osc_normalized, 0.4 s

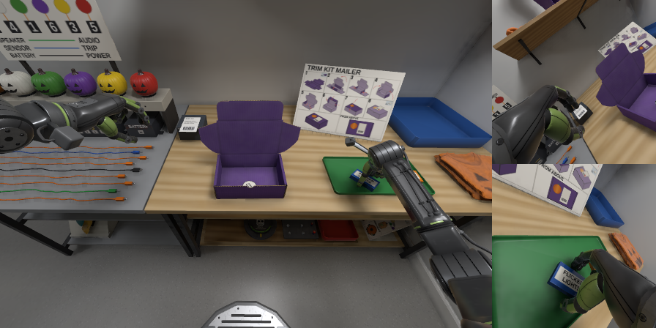R 560 -450 24, 0 0 -100, 65 -76 0, 70, tips 15 4 124, 24 90 126, 6 89 125, -10 40 66, -21 39 60. L 485 272 297, 42 -18 -89, -82 34 -46, 35, tips 15 -22 124, 24 -72 126, 6 -72 125, -10 -40 66, -21 -39 60. Base. Head 0 46. Camera 103 1 573, 69 0 -72, 1 -100 0

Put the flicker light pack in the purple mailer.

[-0.002, 0.002, -0.047, 0.000, 0.000, 0.000, -0.48, 0.000, 0.000, 0.000, 0.000, 0.000, 0.000, 0.000, 0.000, 0.000, 0.000, 0.000, 0.000, 0.000, 0.000, 0.000, 0.000, 0.003, -0.001, 0.000, 0.000, 0.000, 0.26, 0.000, 0.000, 0.000, 0.000, 0.000, 0.000, 0.000, 0.000, 0.000, 0.000, 0.000, 0.000, 0.000, 0.000, 0.000, 0.000, 0.000, 0.000, 0.000, 0.000]
